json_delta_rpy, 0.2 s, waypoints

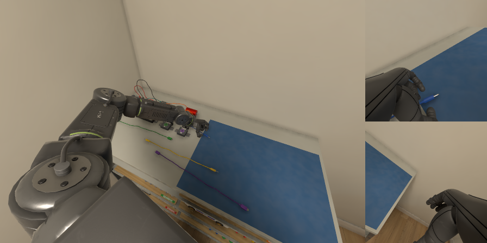R 343 -419 310, 0 0 -100, 100 1 0, 81, tips 13 -10 103, 18 89 104, 3 90 105, -11 90 102, -24 88 86. L 566 234 40, -4 -44 -90, -100 8 0, 20, tips 14 -16 91, 14 -62 91, 5 -36 63, -9 -34 56, -18 -33 50. Base. Head 37 46. Camera 117 48 622, 56 42 -72, 60 -80 0

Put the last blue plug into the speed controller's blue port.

{"right": {"position": {"x": 0.1, "y": -0.2, "z": -0.1}, "rotation": {"roll": -0.1, "pitch": 0.1, "yaw": 0.3}, "thumb": {"thumb_x": 0.0, "thumb_y": 0.1, "thumb_z": 0.0}, "index": {"index_x": 0.0, "index_y": -0.1, "index_z": 0.0}, "ring": {"ring_x": 0.0, "ring_y": -0.1, "ring_z": 0.0}}, "left": {"position": {"x": 16.8, "y": -1.1, "z": -20.6}, "rotation": {"roll": 0.4, "pitch": 0.2, "yaw": -0.5}, "grip": 0.16, "thumb": {"thumb_x": 0.0, "thumb_y": -5.0, "thumb_z": 0.0}, "index": {"index_x": 0.0, "index_y": 5.0, "index_z": 0.0}, "middle": {"middle_x": 0.0, "middle_y": -0.1, "middle_z": -0.3}, "ring": {"ring_x": -0.1, "ring_y": 0.1, "ring_z": 0.0}, "little": {"little_x": 0.3, "little_y": 0.0, "little_z": 0.1}}, "base": {"forward": -0.2, "left": 0.0, "turn_left": 0.0}}
